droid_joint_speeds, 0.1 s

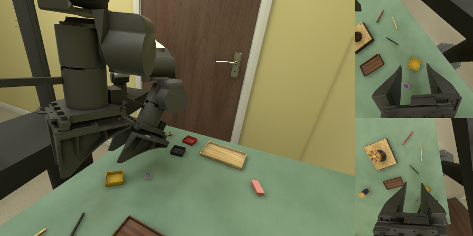R joints 8 15 95 72 92 -51, 365 -297 149, -2 -5 -100, -86 52 0, 36. L joints 44 55 57 57 60 99, 355 -155 75, -23 -46 -86, -80 59 -10, 63. Camera 587 -454 334, -25 88 -41, 95 30 6

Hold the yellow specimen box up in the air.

[0.00, 0.00, 0.00, 0.00, 0.00, 0.00, 0.52, 0.00, 0.10, -0.01, -0.06, 0.00, 0.02, 0.16]
